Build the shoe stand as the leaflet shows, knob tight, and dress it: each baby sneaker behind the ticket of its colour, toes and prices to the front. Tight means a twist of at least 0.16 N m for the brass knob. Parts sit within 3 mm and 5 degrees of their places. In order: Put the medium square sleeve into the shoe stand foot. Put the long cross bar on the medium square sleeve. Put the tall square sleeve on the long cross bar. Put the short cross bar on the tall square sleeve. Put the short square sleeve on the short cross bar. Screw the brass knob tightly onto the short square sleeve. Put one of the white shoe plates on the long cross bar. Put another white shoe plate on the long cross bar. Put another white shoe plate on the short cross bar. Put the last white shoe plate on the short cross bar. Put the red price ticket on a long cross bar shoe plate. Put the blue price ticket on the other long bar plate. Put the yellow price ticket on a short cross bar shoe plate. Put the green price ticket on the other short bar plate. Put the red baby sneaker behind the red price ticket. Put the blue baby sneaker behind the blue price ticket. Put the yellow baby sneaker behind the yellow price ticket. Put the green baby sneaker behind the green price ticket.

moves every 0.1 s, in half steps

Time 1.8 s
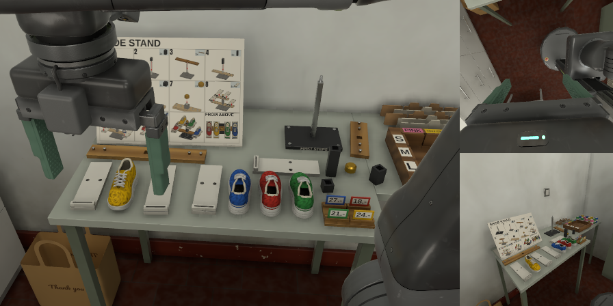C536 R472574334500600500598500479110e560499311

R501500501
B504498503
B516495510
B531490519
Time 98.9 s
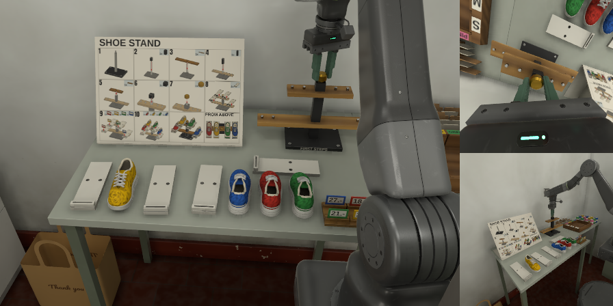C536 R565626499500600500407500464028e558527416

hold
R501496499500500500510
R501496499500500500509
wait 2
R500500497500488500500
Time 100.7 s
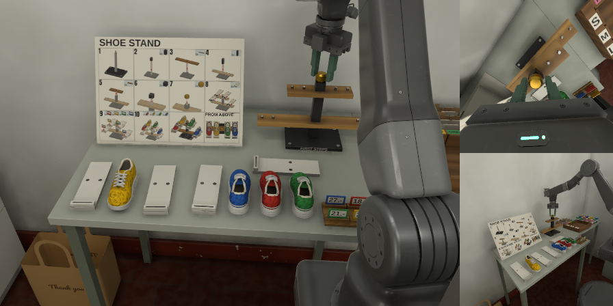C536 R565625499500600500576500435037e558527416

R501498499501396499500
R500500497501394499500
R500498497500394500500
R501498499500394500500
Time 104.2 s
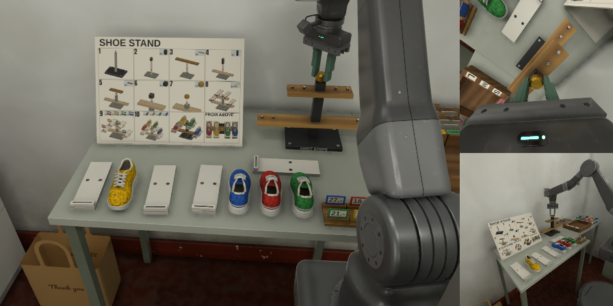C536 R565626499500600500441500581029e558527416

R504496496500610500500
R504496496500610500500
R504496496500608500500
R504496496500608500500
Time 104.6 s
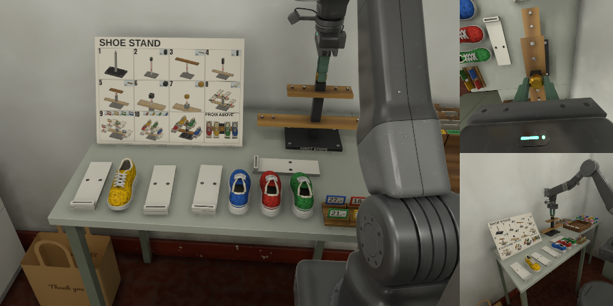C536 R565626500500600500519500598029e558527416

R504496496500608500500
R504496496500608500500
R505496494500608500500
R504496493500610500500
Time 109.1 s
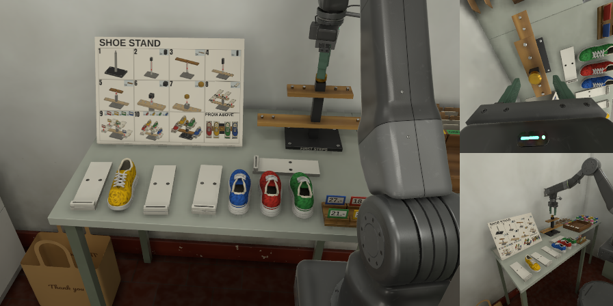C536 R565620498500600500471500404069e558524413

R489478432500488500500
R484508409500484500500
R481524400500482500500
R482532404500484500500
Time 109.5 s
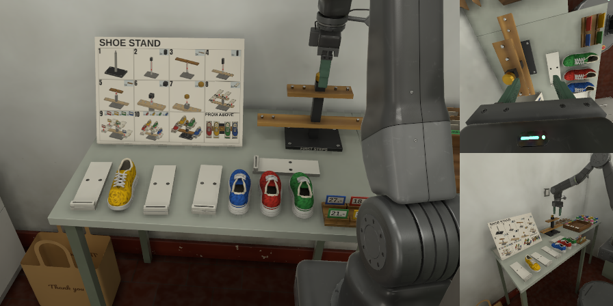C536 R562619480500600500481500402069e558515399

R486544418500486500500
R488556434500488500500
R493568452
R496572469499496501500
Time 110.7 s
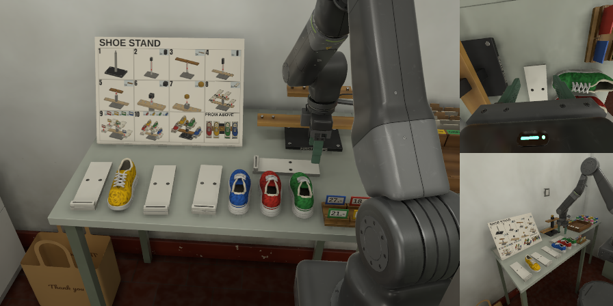C536 R559662464500600500491500400069e552526414

R501512499
R501502499
hold
hold
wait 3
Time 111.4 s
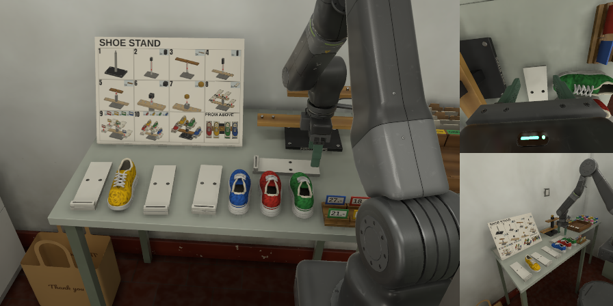C536 R559664463500600500491500400069e552527415

R500500500
hold
hold
hold
R500516500501498499496
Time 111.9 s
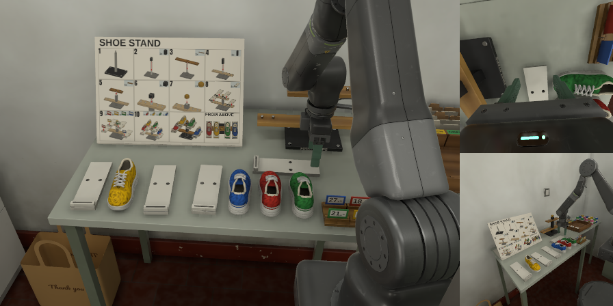C536 R559665464500600500491500400069e552527415

R500532503501496499500
R500540503
R500540500
R500532497
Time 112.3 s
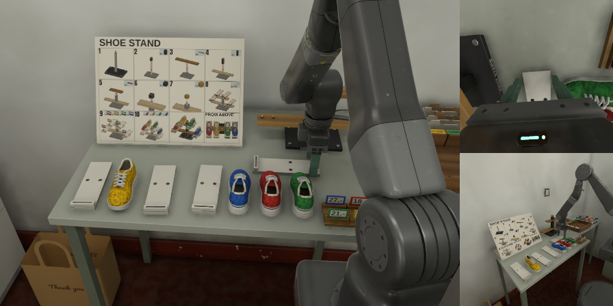C536 R559673464500600500492500400065e551532421

R500520497
R501510499
hold
hold
R501498499501500501481
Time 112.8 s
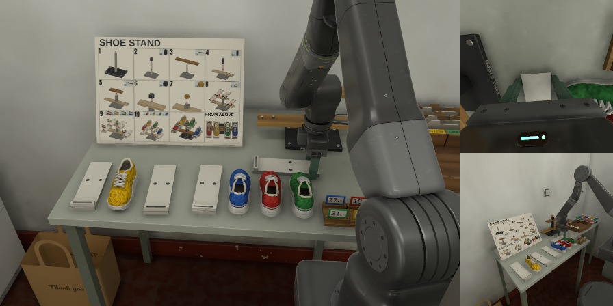C536 R559676464500600500492500400065e550534423

hold
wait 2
R500500497
hold
hold
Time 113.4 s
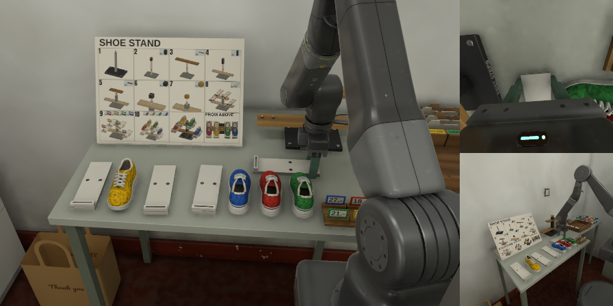C536 R559675464500600501492501400057e551534422

R501484499
R501464499
R500434500500500500500
R499410499
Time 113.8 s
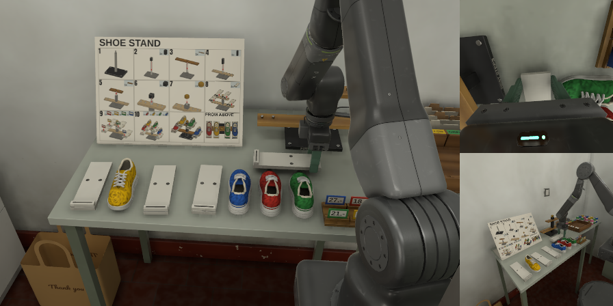C536 R559668464500600501493501400057e552529418

R500398497
R501396499
R504396504500496500500
R512398511500488500500
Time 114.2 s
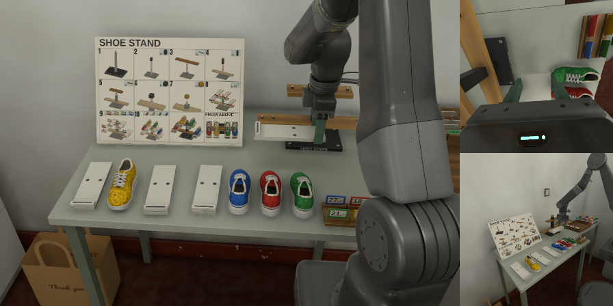C536 R559648465500600501493501400057e555517403

R524406525500474500500
R537418540500460500500
R550440552499446499500
R557462562499438499500
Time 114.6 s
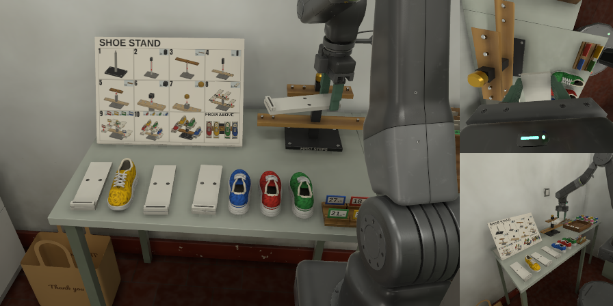C536 R567627473500600501523500403057e559514399

R559480566500436500500
R560490564500436500500
R559496563500436500500
R559496563501434499500
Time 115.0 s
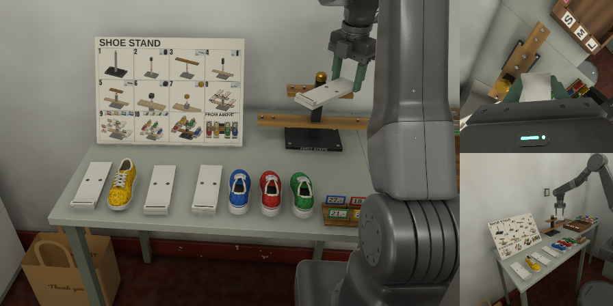C536 R580625488500600500566500425057e565520409

R559496563501434499500
R559498563500436500500
R559512563500436500500
R555526559501440499500
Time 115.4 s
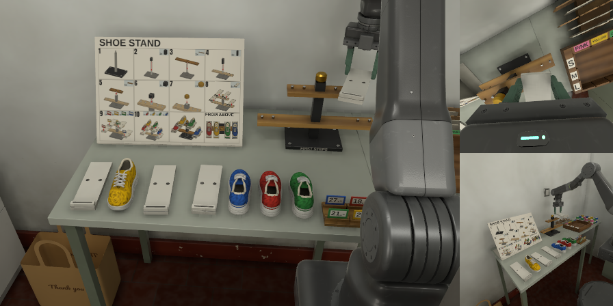C536 R593626502500600499594500466057e571530420

R541546547501452499500
R528562532501466499500
R515570516501482501500
R506570505501492501500
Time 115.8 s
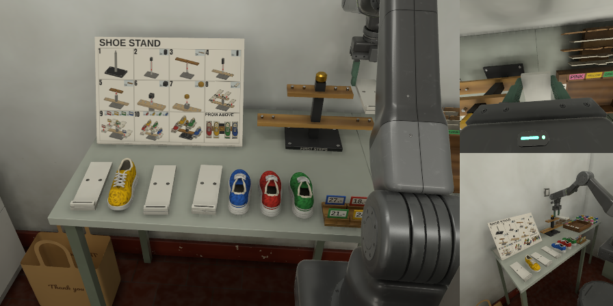C536 R600638511500600500600500492057e575541429

R501570499
R500564497
R500548497
R500530497
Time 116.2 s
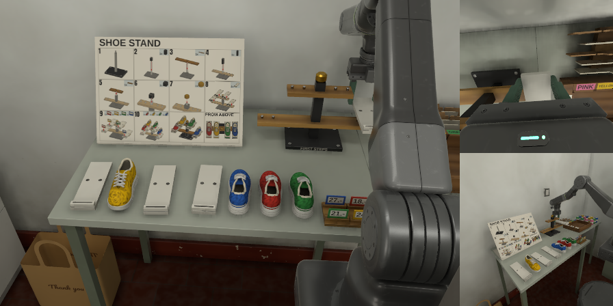C536 R600653511500600500600500494057e576547434

hold
R499500499
hold
hold
R500498497
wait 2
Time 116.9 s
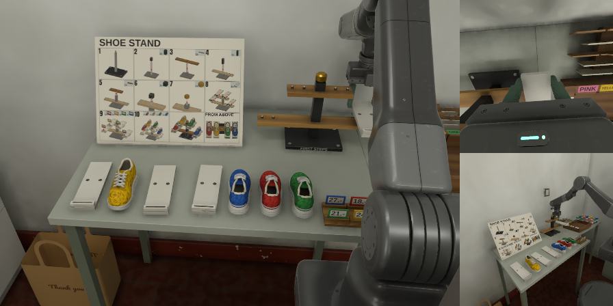C536 R600654511500600500600500494057e576548434

hold
R499504499
R500510500499502499500
R500512500
R500512497
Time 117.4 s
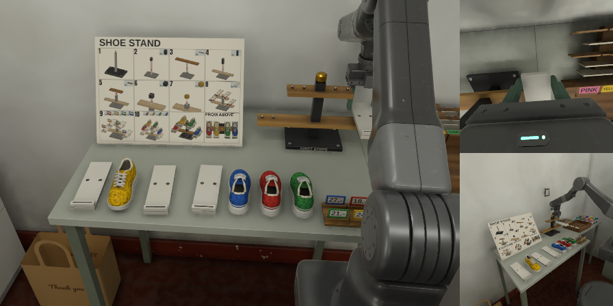C536 R600656511500600500600500493057e576550435

R498508496
R500506494500502500500
R500504497
hold
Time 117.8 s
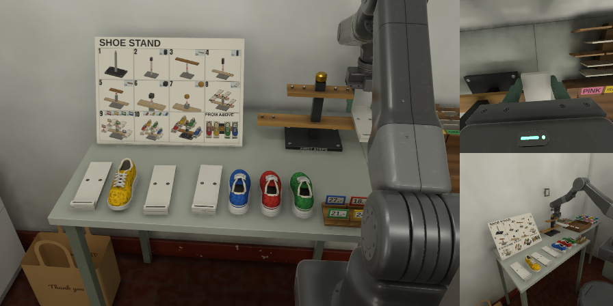C536 R600658510500600500600500492057e576550436

hold
hold
hold
R500498497501500501510
R499498499501500501509
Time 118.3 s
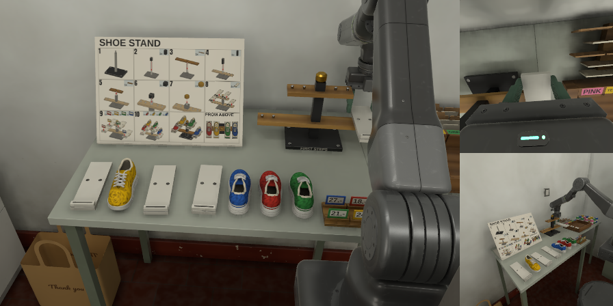C536 R600658510500600500600500492057e576550436

hold
hold
R500490497
R500474497
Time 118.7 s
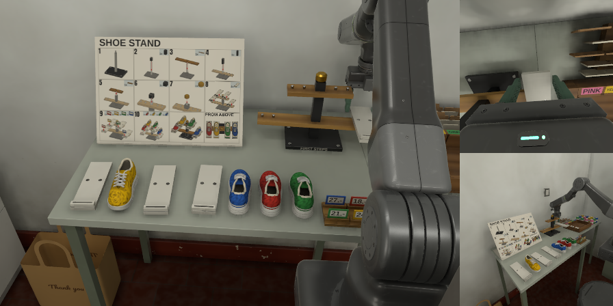C536 R600658510500600500600500492066e576550435

R501450499
R501428499
R500410497
R499398499
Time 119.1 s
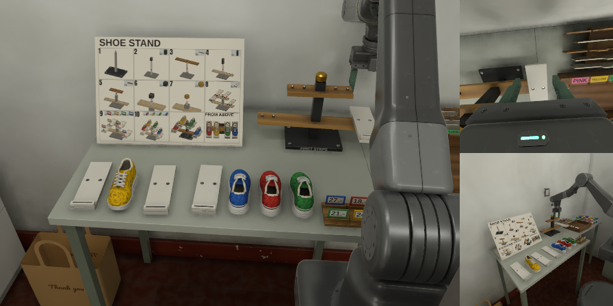C536 R600640510500600500600500492066e575543431

R497394497
R494394495
R481400485499500499508
R461414472
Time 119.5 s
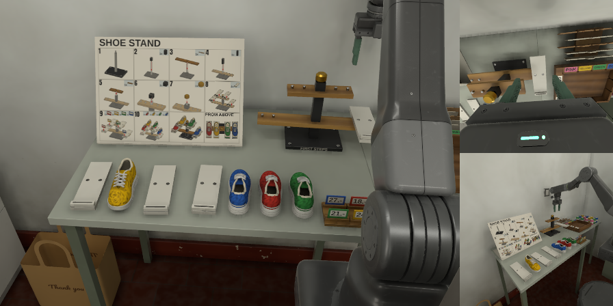C536 R597618508500600500600500492066e574534424

R439442457500500500500
R424480446
R416510441
R416526441
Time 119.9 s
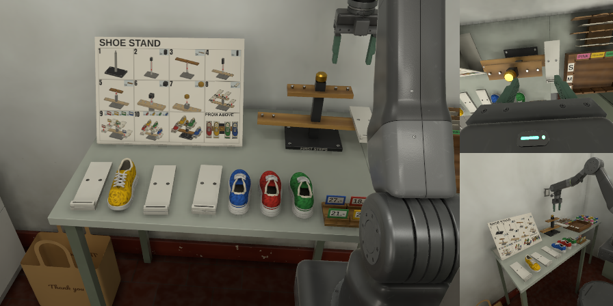C536 R583614498500600500600500492074e566524413

R419532441
R419534441
R419534441
R419534441
